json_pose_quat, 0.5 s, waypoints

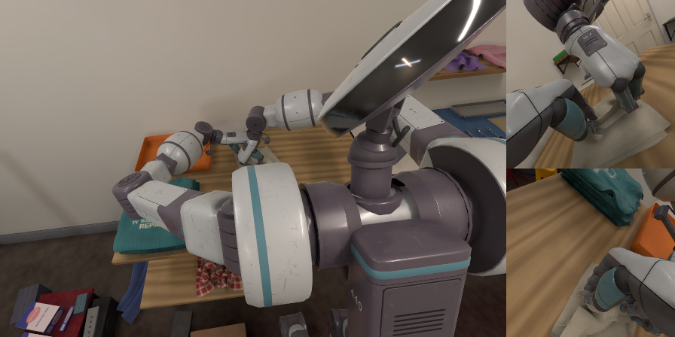R 661 153 822, 5 -41 -91, -9 91 -41, 0, tips 21 44 153, 29 63 154, 8 63 156. L 763 180 825, 4 -44 -90, -9 89 -44, 0, tips 22 -49 153, 30 -66 155, 7 -61 153. Base. Camera -178 213 1660, 71 -3 -71, -11 -99 -6
{"right": {"position": [0.661, 0.153, 0.822], "rotation": [0.014, -0.051, 0.976, -0.211], "gripper": 0.000, "thumb": [0.021, 0.044, 0.153], "index": [0.029, 0.063, 0.154], "middle": [0.008, 0.063, 0.156]}, "left": {"position": [0.763, 0.180, 0.825], "rotation": [0.011, -0.048, 0.973, -0.225], "gripper": 0.000, "thumb": [0.022, -0.049, 0.153], "index": [0.030, -0.066, 0.155], "middle": [0.007, -0.061, 0.153]}, "base": [0.000, 0.000, 0.000]}

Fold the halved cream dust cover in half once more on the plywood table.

{"right": {"position": [0.660, 0.143, 0.835], "rotation": [0.013, -0.051, 0.980, -0.192], "thumb": [0.026, 0.083, 0.136], "index": [0.029, 0.040, 0.142], "middle": [0.007, 0.048, 0.147]}, "left": {"position": [0.764, 0.169, 0.839], "rotation": [0.012, -0.048, 0.977, -0.209], "thumb": [0.026, -0.084, 0.135], "index": [0.028, -0.039, 0.142], "middle": [0.007, -0.052, 0.147]}}
